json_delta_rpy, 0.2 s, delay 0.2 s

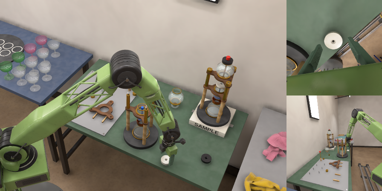R 804 -160 33, 0 0 -100, 14 -99 0, 79. Base. Camera 278 -1131 1556, 26 67 -69, 95 -32 4

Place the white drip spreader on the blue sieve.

{"arm": {"position": {"x": 0.4, "y": 1.7, "z": -15.5}, "rotation": {"roll": 0.0, "pitch": 0.0, "yaw": 0.2}, "grip": 0.69}}
